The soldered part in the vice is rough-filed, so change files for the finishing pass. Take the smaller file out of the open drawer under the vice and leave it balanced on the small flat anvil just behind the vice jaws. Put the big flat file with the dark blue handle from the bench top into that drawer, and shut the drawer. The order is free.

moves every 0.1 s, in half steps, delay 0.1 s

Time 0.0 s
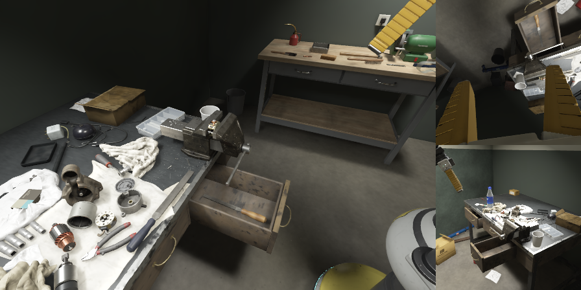C538 R588527372475590536434511426111e699496300

hold
R500500500497514505500
R500500500491534513500
R500500500484556523500
R500500500480570528500
R500500500478580531500
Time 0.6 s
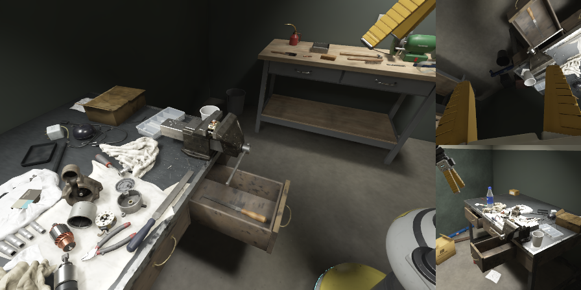C538 R588527372475590535415497448111e699496300

R500500500477584533500
R496510499481568531500
R487528498489542526500
R478544497494526525500
R473552496493524527500
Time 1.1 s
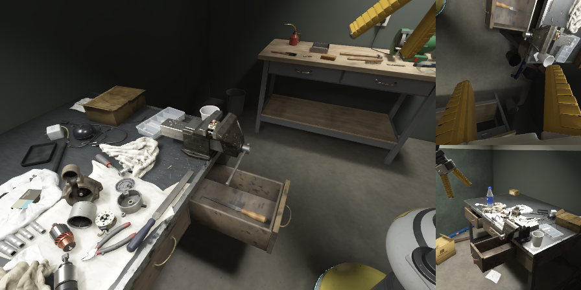C538 R586531372471589536405468504111e700497299

R472556495493526527500
R469560495492526526460
R468560497489526526460
R468564500489528526460
R470564498487528525500
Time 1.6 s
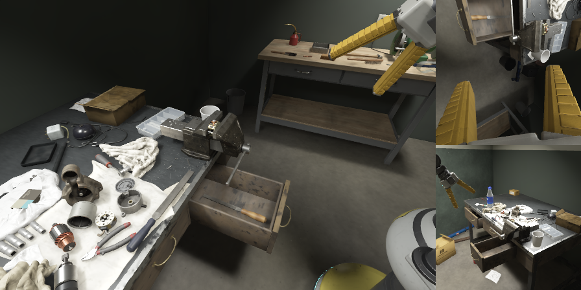C538 R578546371459583538420447529105e704499298

R468566497485528524460
R465566497484528523464
R465570497482528522500
R467568499481526521500
R468570497480526518500
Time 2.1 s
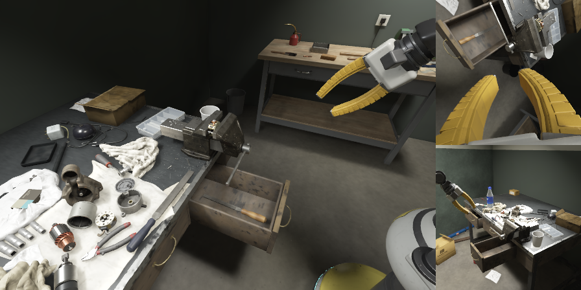C538 R568566370451578538446438557036e700497302

R465574497480528518500
R465576497480528518500
R465582497477528518500
R464584499477526518500
R463586501477526515500
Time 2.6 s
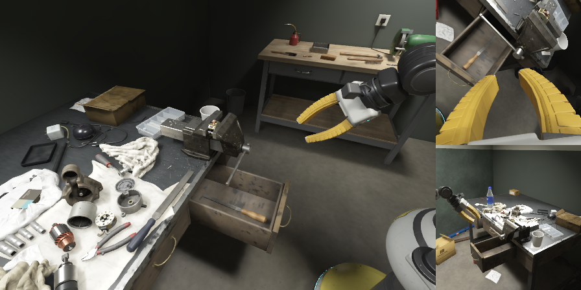C538 R559587370448577537474444579036e683491310

R460588501477526515500
R457592502475526514500
R456594503474526513500
R454598506472528512500
R453600508473528510500
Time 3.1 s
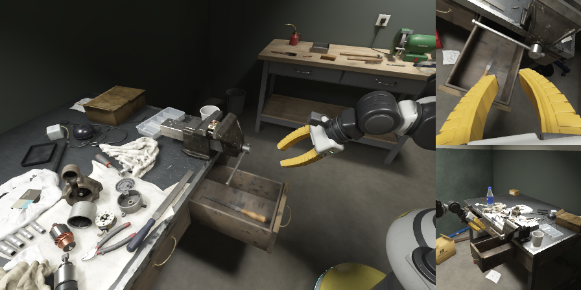C538 R547612371445577533503462592036e650490323

R453600508474526506500
R454600506475526504500
R453602508476526503500
R451602510476526500500
R450602511478524497500
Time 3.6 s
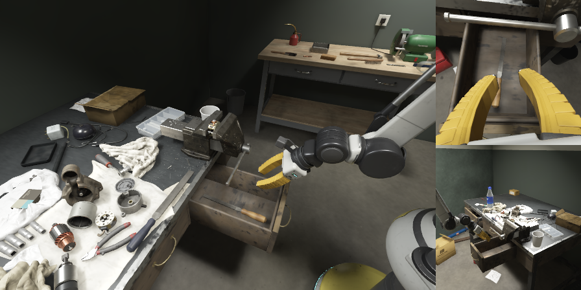C538 R534639373448581529528484595036e617505335

R449598513479522495500
R445596515482520494500
R441592522482518494500
R442582523486514495500
R449564520489512495500
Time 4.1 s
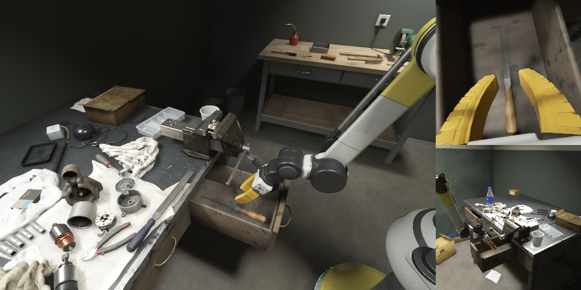C538 R521662377456586524543496590036e599522342

R460546516492508497500
R472528512494506498500
R484514508
hold
hold
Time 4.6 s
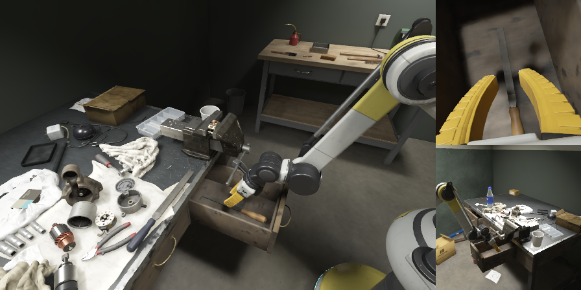C538 R513672380459588522548500588036e592533346

hold
R497510500500500500496
R494520501
R494530501502500501500
R494534501
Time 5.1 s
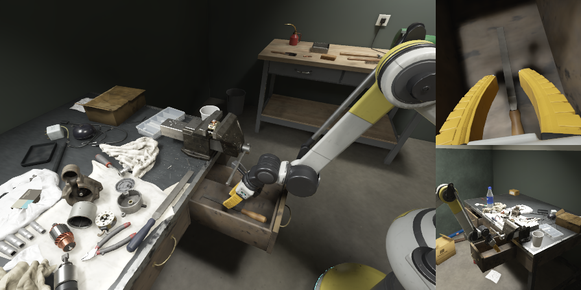C538 R512674381459588522548500588036e590535346

R494534501500500503500
R497526500
R500520500
R498516499
hold
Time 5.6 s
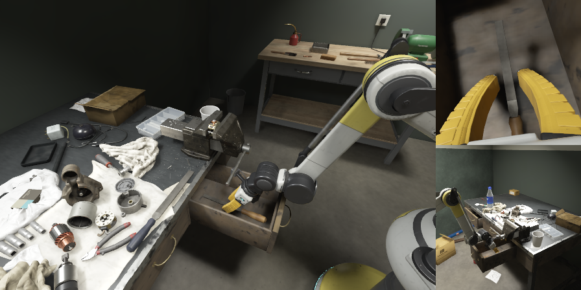C538 R511682381457588523548500588033e587543347

R500502500
hold
hold
R500502500
R500504500
hold
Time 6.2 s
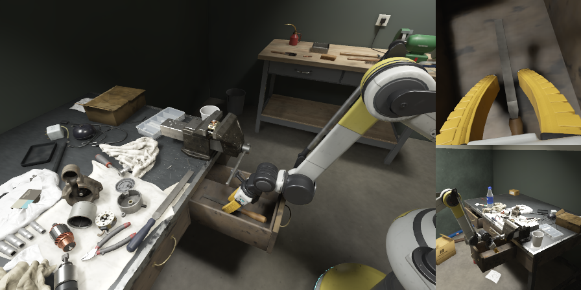C538 R511683381458588523548500588033e587543347

hold
R500502500500500500490
R500502500500500500490
R500502500500500500490
hold
R500502500500500500473
hold
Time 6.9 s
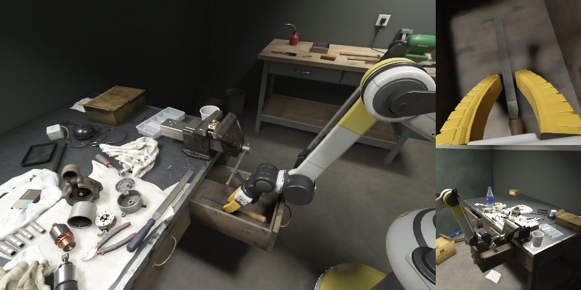C538 R511683381458588523548500588024e586544347

hold
hold
hold
hold
R497486500
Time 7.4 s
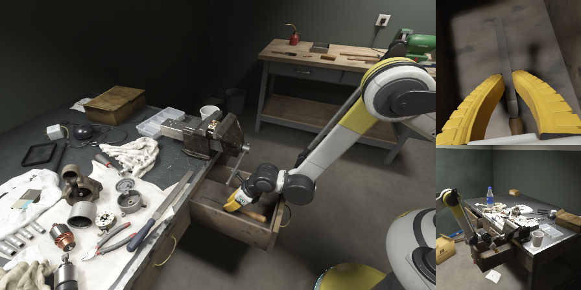C538 R511683381458588523548500588013e587543347

R497470500
R500460500
R502460501
R500474500
R500488500
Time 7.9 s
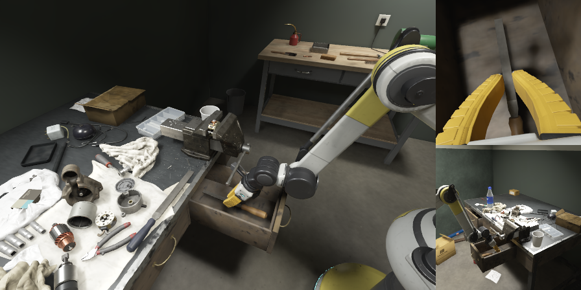C538 R511674381458588523548500588013e590536346

hold
R500500500
hold
R501498498502496501500
R500492497503490502500
R500486493505482503500
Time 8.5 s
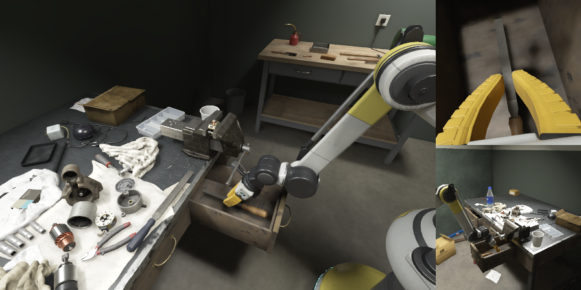C538 R511674381457587523546500589013e590536346

R503480490507476505500
R505474489510468507500
R506470487511464508500
R506468487510464507500
R510464485510462507500
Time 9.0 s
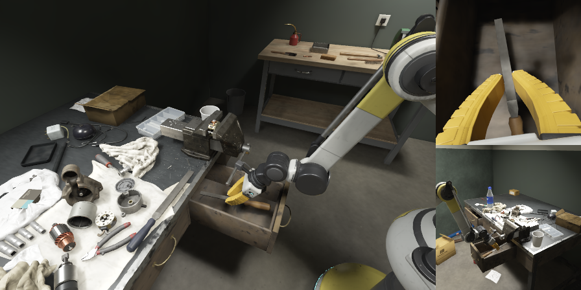C538 R512668378447583517522494597013e593532347

R513456482509460509500
R515450479509462509500
R514440473507464507500
R514430463505464503500
R517420451502468501500
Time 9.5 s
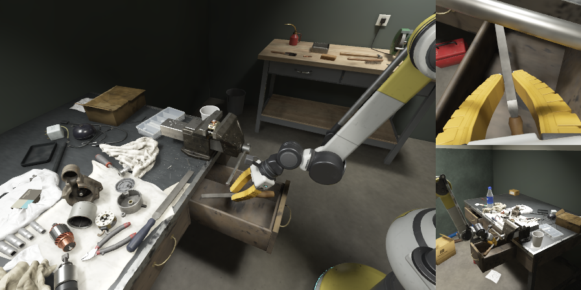C538 R515654372439579503488487598013e601523348

R522416442498474499500
R524414439496484499500
R524414441492490497500
R518416457487494494500
R511418478486498492500
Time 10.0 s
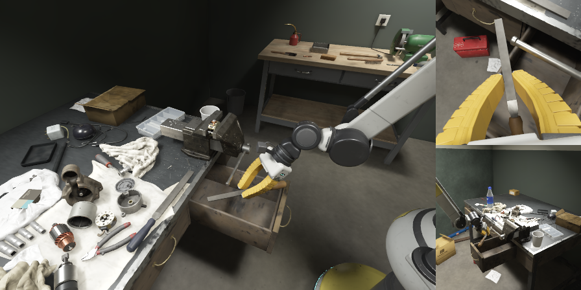C538 R521632357441581490471490595013e617505338

R500424507486498492500
R491430533489494495500
R477428557491490499500
R466428572494488501500
R462428581498484503500
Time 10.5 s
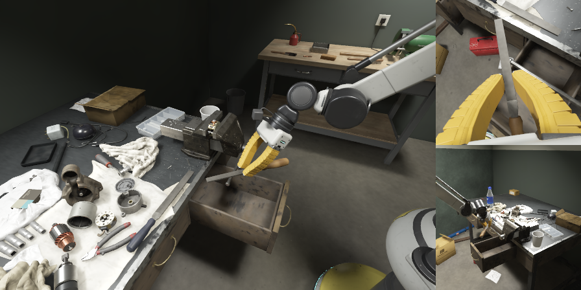C538 R519612364447582479465502594013e630498336

R461428583501484506500
R462430581504486508500
R459430582504488508500
R456436586504488505500
R452444589504488505500
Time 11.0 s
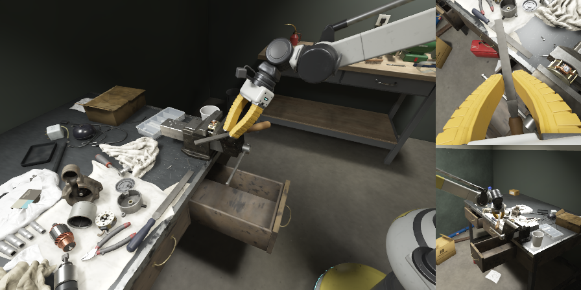C538 R509593385448581472452499588013e627502343

R447458592505488503500
R443472597505488503500
R441492598505488506500
R436506597507488507500
R435526591507488507500
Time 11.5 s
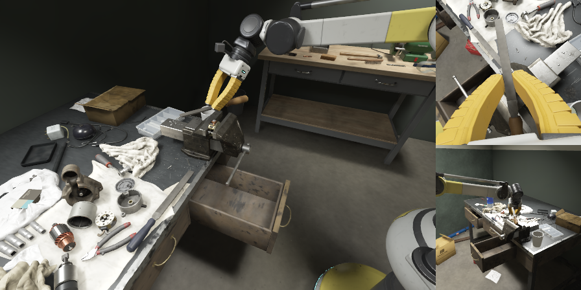C538 R495585410450581469442495581013e614517358

R436544580507488507500
R444560561507490507500
R454566541507494505500
R467564519505496503500
R478560504
